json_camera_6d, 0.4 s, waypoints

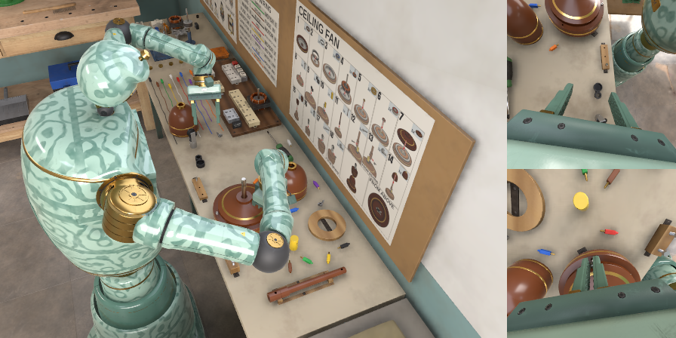R 47 136 1324, -1 72 69, -61 55 -58, 8. L -161 -167 1506, 5 97 24, -99 8 -8, 66. Base. Camera 1103, -1 -72 -70
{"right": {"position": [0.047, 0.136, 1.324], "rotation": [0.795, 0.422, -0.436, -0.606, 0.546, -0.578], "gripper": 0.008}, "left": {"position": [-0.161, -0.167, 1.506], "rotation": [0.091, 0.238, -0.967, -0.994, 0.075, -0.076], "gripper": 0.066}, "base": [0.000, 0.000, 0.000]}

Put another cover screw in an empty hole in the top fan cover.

{"right": {"position": [0.047, 0.139, 1.326], "rotation": [0.790, 0.421, -0.446, -0.613, 0.547, -0.570], "gripper": 0.000}, "left": {"position": [-0.161, -0.168, 1.507], "rotation": [0.090, 0.234, -0.968, -0.995, 0.068, -0.076], "gripper": 0.066}, "base": [0.000, 0.000, 0.001]}
